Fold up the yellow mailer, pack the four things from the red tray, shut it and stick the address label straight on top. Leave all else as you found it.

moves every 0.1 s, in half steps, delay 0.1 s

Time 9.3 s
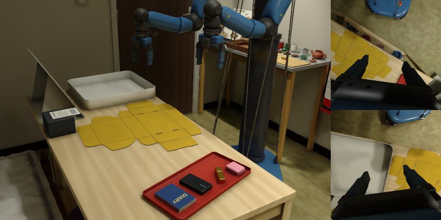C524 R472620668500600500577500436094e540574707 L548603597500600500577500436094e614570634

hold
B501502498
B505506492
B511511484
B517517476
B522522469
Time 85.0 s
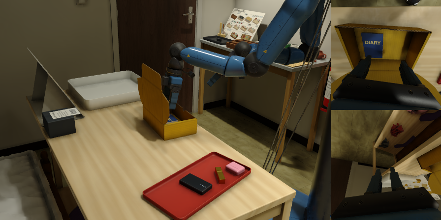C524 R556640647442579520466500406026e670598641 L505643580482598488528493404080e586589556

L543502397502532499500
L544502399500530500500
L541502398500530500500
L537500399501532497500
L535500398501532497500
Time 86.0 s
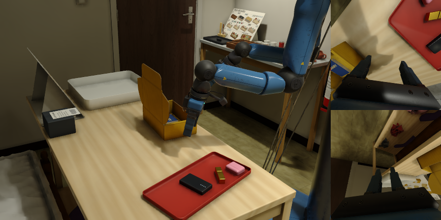C524 R557640647442578521466500406026e670598641 L524643523480598504469498405080e613598538

L507504391500532500500
L500504391502530499500
L499506392501530497500
L498506390499532498500
L499514394500528500500
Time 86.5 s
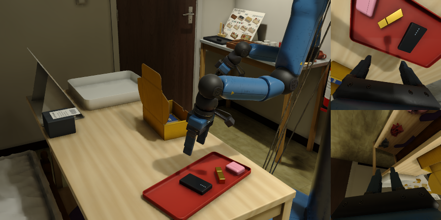C524 R557640647442578521466500406026e670598641 L525645493483598512442500419080e604596529

L504530401500520500500
L506536423500512500500
L504530458
L503520486
L501508497
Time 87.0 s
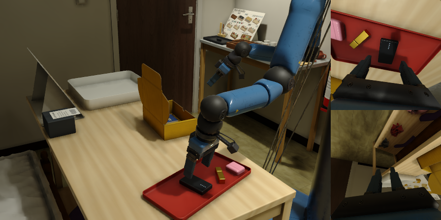C524 R556640647442578521466500406026e670598641 L526653473485598515431501427080e596592517

hold
hold
hold
L497530499
L497558499
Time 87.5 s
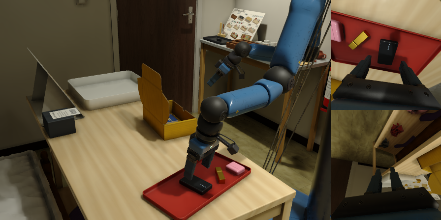C524 R557640647442578521466500406026e670598642 L526654473485598514432500427080e596592517

L498560501
L500544500
L500524500
hold
hold
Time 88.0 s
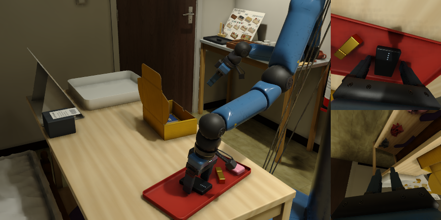C524 R556640647442579521466500406026e670598641 L525666473485598515432500427080e594591515

L502498499500498500460
L500500500500498500460
L500500500500500500460
hold
L500498500500500500460
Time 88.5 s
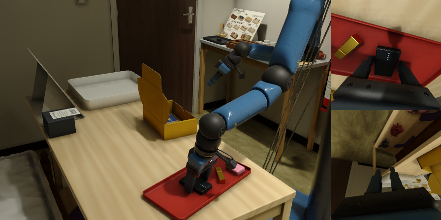C524 R556640647442578521466500406026e670598641 L525666473485598514432500427064e594591515

L500500500500500500460
L500500500500500500490
L500500500500500500490
L500500500500500500490
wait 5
L500466500
L501434504
L500416517500494500500
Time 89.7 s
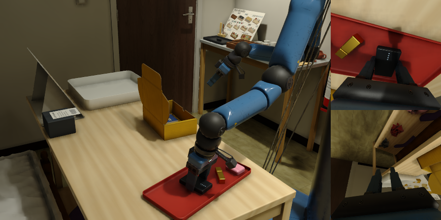C524 R556640647442579521466500406026e670598641 L525663473485598514432500427056e594591516

L501418538500488500500
L502444570500478500500
L500474594500470500500
L501488606502466499500
L500490609502466499500
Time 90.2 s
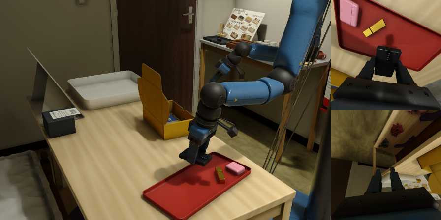C524 R557640647442578521466500406026e670598642 L526647487483598511445499417056e602595525

L499490607502466499500
L498490605501466502500
L494492605501466502500
L490492606503464501500
L487492605502464499500
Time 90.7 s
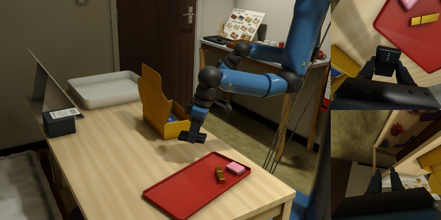C524 R556640647442578521466500406026e670598641 L525644516480598504475499403056e613598536

L482494602502466499500
L478494602502466499500
L473494601501464502500
L469496601501464502500
L464496600502466499500
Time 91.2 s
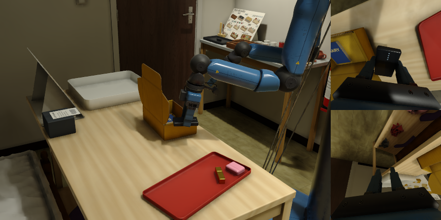C524 R556640647442578521466500406026e670598642 L520643544479598497509499400056e611598540

L464496600502466499500
L465502596502468499500
L472532574501474502500
L481566552501482502500
L490590525502490499500
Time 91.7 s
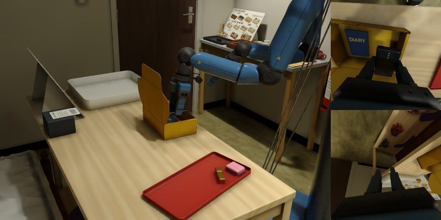C524 R556640647442579521466500406026e670598642 L510645570481598491538499408056e597594548

L496592506
L501570497
L501540497501500502500
L501518497
hold
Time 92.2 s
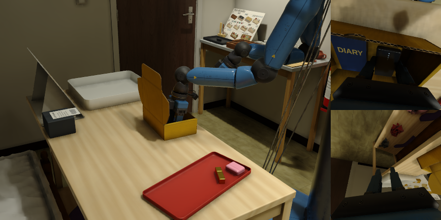C524 R556640647442579521466500406026e670598641 L509665573481598491542500409056e593593551

L502500499
hold
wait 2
L502500499500500500513
hold
hold
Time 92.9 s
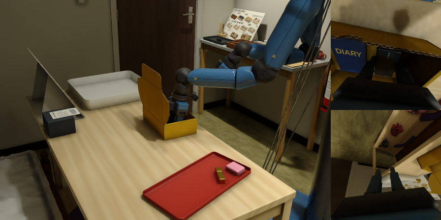C524 R556640647442579521466500406026e670598641 L509666573481598491542500409056e594593550

L500500500
hold
hold
L500474500
L500430500
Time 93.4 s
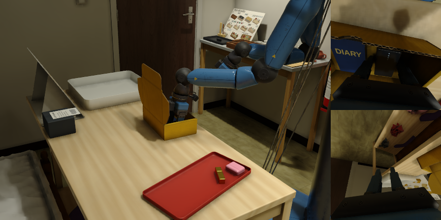C524 R556640647442579521466500406026e670598641 L509666573481598491542500409069e594593550

L505402492500504500494
L514400480500510500500
L526426461499518498500
L539464437499530498500
L548492423500536500500
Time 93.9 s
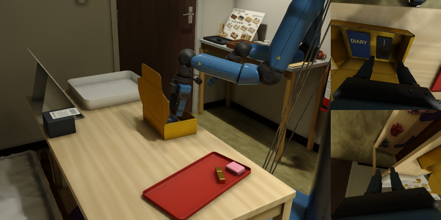C524 R557640647442578521466500406026e670598642 L512644569480598493535500406063e599595547

L551502419500538500500
L551504419498538501500
L550504422498538501500
L550504422499536498500
L548504423499536498500
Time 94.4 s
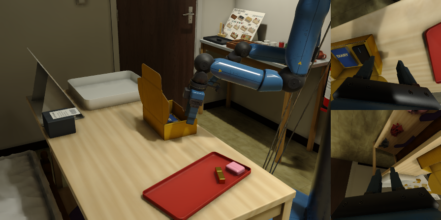C524 R557640647442578521466500406026e670598641 L525644548478598500500500400063e617598540

L548504423498538501500
L550502422498538501500
L550502422499538498500
L549504424499538498500
L549504424498538501500
